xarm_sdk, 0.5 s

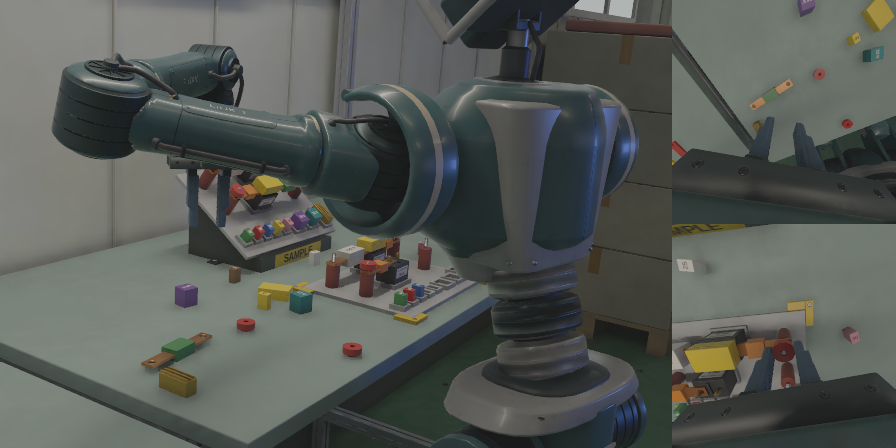R 492 -306 77, -1 0 -100, 38 -93 0, 28. L 328 268 201, -1 1 -100, -43 -90 0, 28. Base. Camera -612 906 480, 71 -67 -24, -67 -74 7
right.set_servo_cartesian([491.7, -305.5, 76.7, 179.9, 0.4, 22.1])
right.set_gripper_position(220)
left.set_servo_cartesian([327.8, 268.2, 201.2, -179.9, 0.5, -25.3])
left.set_gripper_position(215)
base.move(0.0, 0.0, 0.0)

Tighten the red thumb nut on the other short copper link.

right.set_servo_cartesian([492.3, -304.8, 76.7, 179.9, 0.4, -18.7])
right.set_gripper_position(0)
left.set_servo_cartesian([327.7, 268.4, 201.2, -179.9, 0.5, -25.3])
base.move(-0.2, -0.1, 0.0)
